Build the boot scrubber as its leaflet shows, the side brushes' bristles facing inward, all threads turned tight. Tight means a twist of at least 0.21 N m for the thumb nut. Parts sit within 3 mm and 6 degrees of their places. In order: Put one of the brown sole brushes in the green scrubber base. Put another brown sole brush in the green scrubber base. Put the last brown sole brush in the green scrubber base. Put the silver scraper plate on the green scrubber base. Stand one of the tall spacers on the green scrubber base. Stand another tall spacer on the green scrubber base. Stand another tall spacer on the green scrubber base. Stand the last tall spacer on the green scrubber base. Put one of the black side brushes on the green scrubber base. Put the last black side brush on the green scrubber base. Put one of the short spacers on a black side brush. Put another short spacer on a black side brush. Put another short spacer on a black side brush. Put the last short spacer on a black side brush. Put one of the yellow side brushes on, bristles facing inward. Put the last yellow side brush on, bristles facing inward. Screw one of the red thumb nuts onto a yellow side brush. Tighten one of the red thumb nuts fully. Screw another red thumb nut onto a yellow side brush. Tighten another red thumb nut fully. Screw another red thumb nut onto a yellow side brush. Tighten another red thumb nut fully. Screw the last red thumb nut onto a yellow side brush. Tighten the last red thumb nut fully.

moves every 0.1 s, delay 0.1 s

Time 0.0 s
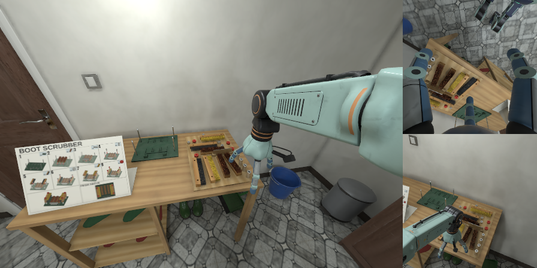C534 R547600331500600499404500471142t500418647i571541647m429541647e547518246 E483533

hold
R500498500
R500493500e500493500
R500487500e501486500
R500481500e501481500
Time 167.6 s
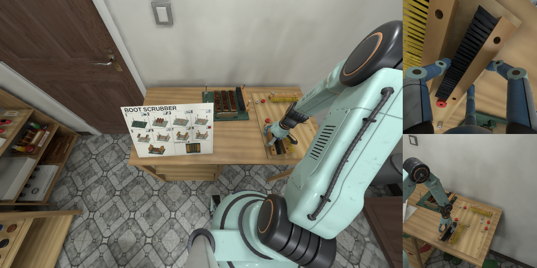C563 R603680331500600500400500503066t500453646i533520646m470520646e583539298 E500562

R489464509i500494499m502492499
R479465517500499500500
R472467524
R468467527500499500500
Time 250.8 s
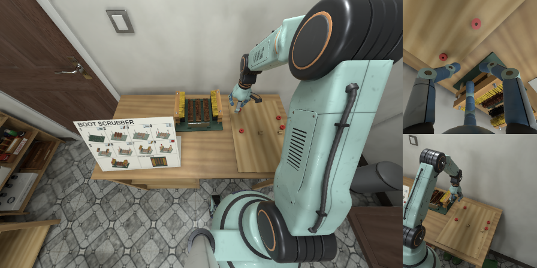C563 R554650364501600500404501472041t500471647i525514646m476515647e552531297 E500562

R550513492500496500500
R552514492500496500500
R552514492500496499500
R551514492500497499500
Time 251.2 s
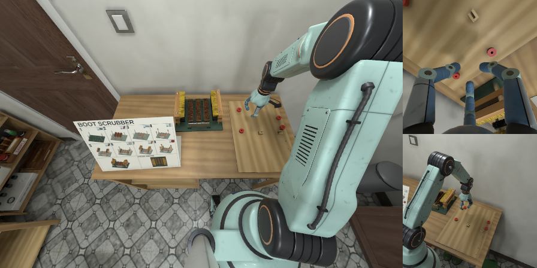C563 R577656361500600500406500466042t500471647i525514646m475515647e563532298 E500562

R551514492500497500500
R551514492500496500500
R551513492500496499500
R552514491500496499500
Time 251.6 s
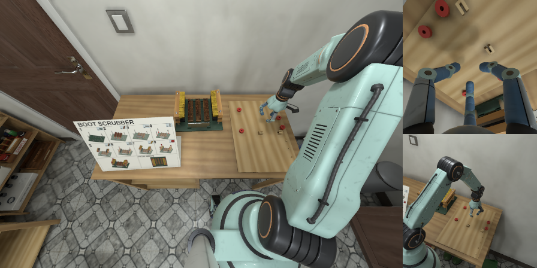C563 R599662357500600500408500460042t500471647i525514646m475515647e575537300 E500562

R551514492500496499500
R551514492500496500500
R546514493500496500500
R533516494
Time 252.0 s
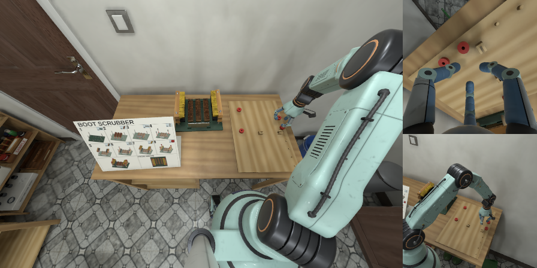C563 R621668353499600500411499455042t500471647i525514646m475515647e587543300 E500562

R517517497501499499500
R506511499
hold
hold
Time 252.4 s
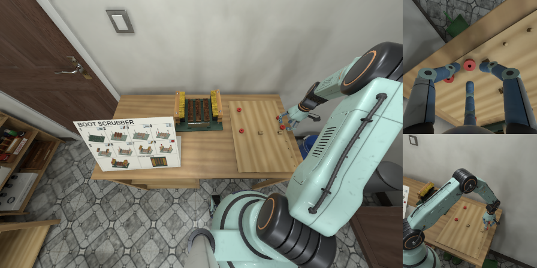C563 R628674352500600500412500453042t500471647i525514646m475515647e594549301 E500562

hold
R500507501
R501514501
R501515501
R500512500
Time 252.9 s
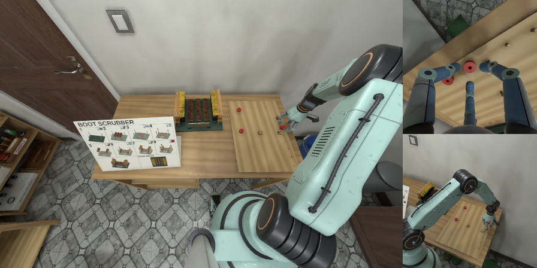C563 R629677352500600500412500453042t500471647i525514646m475515647e594551302 E500562

R500511500
R500511500
hold
R500502500
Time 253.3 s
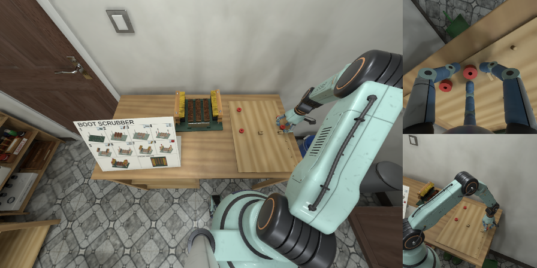C563 R629682352500600500412500453042t500471647i525514646m475515647e595554304 E500562

Rt500505500i496498500m505497500
hold
Rt500505500i496498500m505497500
Rt500505500i496498500m505497499
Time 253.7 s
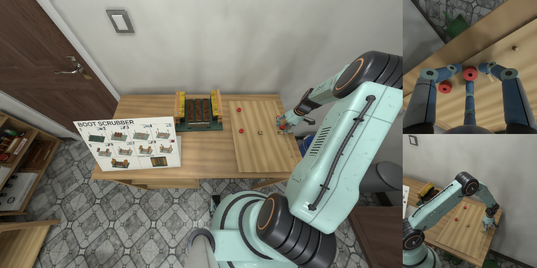C563 R629682352500600501412500453035t500475647i523513646m478513647e595554304 E500562

Rt500505500i496498500m505497499
Rt500505500i496498500m505497500
Rt500501500i499500500m501499500
Rt500504498i495497498m505497497
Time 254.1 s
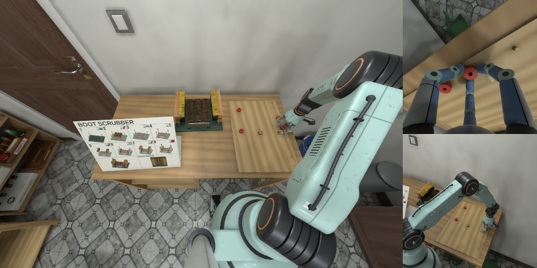C563 R629682352500600501412500453027t500479647i520512647m482510647e595554304 E500562

Rt500505497i493496497m507496496
hold
hold
hold
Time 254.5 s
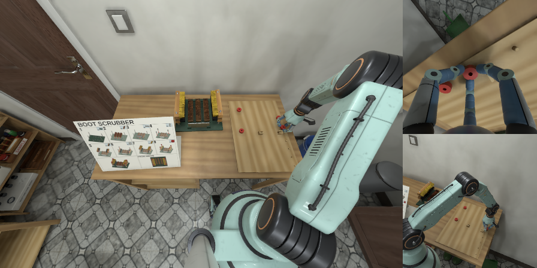C563 R629682352500600501412500453025t500480646i519511647m483510646e595554304 E500562

R499488500
R497476500500499500500
R484473502500495500500
R469477503499491500500
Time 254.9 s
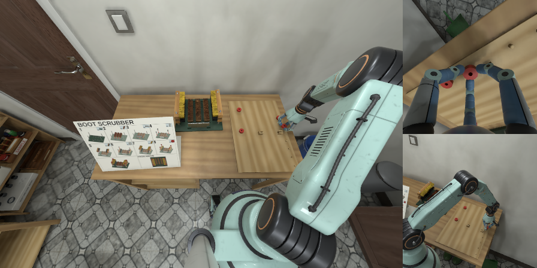C563 R628677352500600501412500453025t500480646i519511647m483510646e594551302 E500562

R458480504499488500500
R453483505500487500500
R451484505500486500500
R451484505500486501500
